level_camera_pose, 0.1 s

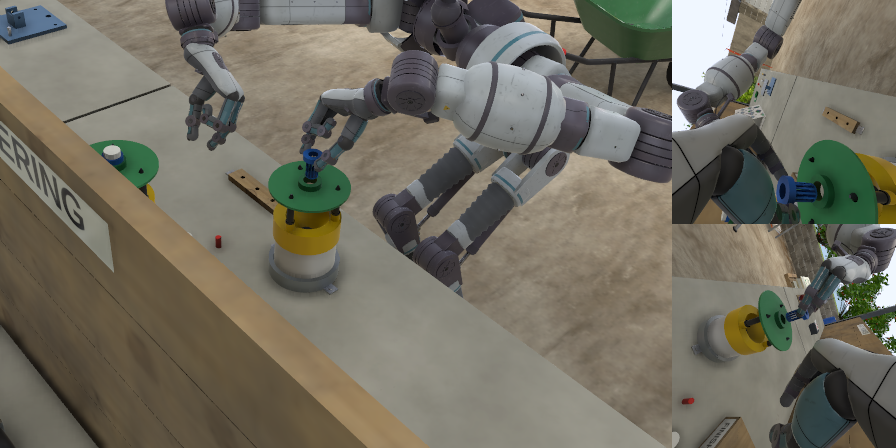R -187 887 1307, -31 82 -48, 84 -1 -55, 12, tips 21 35 153, 23 82 154, 8 54 93. L 27 864 1240, -50 82 -27, 52 4 -85, 18, tips 21 -31 153, 23 -83 155, 9 -56 78. Camera 1159, 5 64 77, 100 -8 0
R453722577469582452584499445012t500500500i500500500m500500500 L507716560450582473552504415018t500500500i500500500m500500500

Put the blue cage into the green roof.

Rt500499500m500499500 L506717560449582474552506415003t501490498i501511498
